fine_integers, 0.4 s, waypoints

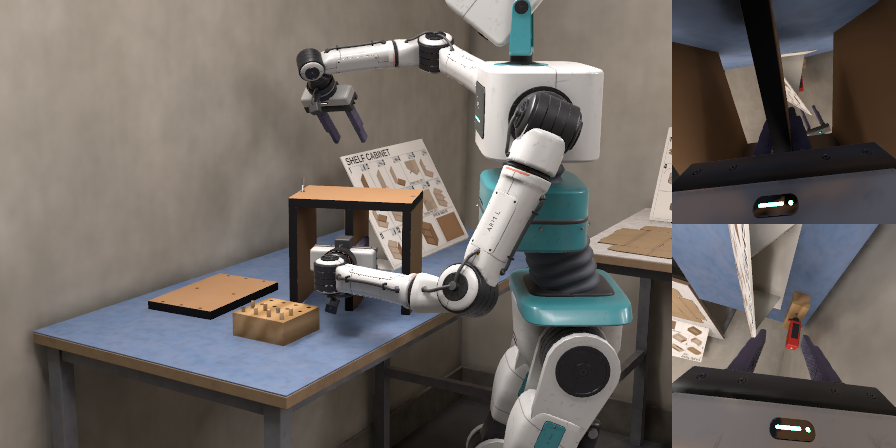R 425 -606 295, -33 -59 -73, 91 -40 -9, 66. L 382 -145 125, -17 -99 2, 99 -17 0, 18. Base. Camera 299 1928 605, 6 -98 -21, -100 -6 0
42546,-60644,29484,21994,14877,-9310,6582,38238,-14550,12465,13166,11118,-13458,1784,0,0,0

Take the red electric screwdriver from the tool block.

40075,-75993,23717,22532,12977,-9257,6582,38351,-14579,12375,13277,11357,-13327,0,5,2,2
